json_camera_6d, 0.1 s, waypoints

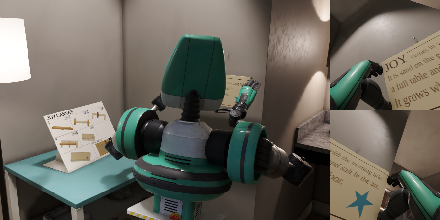R 407 -80 1597, 53 -6 85, 15 -98 -16, 87, tips 8 -4 124, 16 98 125, 3 98 126, -13 98 122, -28 99 105. L 121 -138 1815, 70 -3 71, -4 100 7, 86, tips 7 4 124, 16 -97 125, 4 -97 125, -13 -99 122, -28 -97 106. Base. Camera 676, 1 -97 -23
{"right": {"position": [0.407, -0.080, 1.597], "rotation": [-0.836, -0.210, 0.507, 0.146, -0.976, -0.163], "gripper": 0.087, "thumb": [0.008, -0.004, 0.124], "index": [0.016, 0.098, 0.125], "middle": [0.003, 0.098, 0.126], "ring": [-0.013, 0.098, 0.122], "little": [-0.028, 0.099, 0.105]}, "left": {"position": [0.121, -0.138, 1.815], "rotation": [0.709, 0.080, -0.701, -0.039, 0.996, 0.074], "gripper": 0.086, "thumb": [0.007, 0.004, 0.124], "index": [0.016, -0.097, 0.125], "middle": [0.004, -0.097, 0.125], "ring": [-0.013, -0.099, 0.122], "little": [-0.028, -0.097, 0.106]}, "base": [0.000, 0.000, 0.000]}

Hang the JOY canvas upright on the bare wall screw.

{"right": {"position": [0.426, -0.108, 1.616], "rotation": [-0.845, -0.188, 0.501, 0.084, -0.971, -0.222], "gripper": 0.087, "thumb": [0.015, -0.003, 0.125], "index": [0.021, 0.098, 0.126], "middle": [0.004, 0.098, 0.125], "ring": [-0.012, 0.099, 0.122], "little": [-0.028, 0.099, 0.105]}, "left": {"position": [0.152, -0.166, 1.828], "rotation": [0.698, 0.099, -0.709, 0.013, 0.988, 0.151], "gripper": 0.086, "thumb": [0.015, 0.004, 0.125], "index": [0.021, -0.098, 0.125], "middle": [0.004, -0.098, 0.125], "ring": [-0.013, -0.099, 0.122], "little": [-0.028, -0.098, 0.105]}, "base": [0.000, 0.000, -0.001]}
